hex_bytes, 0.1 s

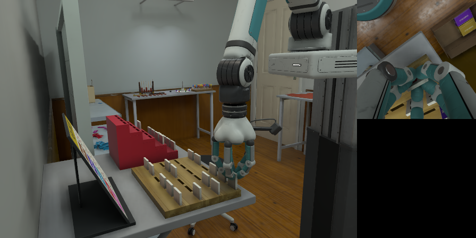R 132 285 634, 0 100 0, -90 0 -43, 11, tips 0 -12 145, 12 -6 145, 8 12 146, -8 12 146, -12 -6 145. Camera 324, -1 22 98, 100 3 0

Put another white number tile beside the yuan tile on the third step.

7ED80873C800800800FFF800800800800800800800800800800800800800800800
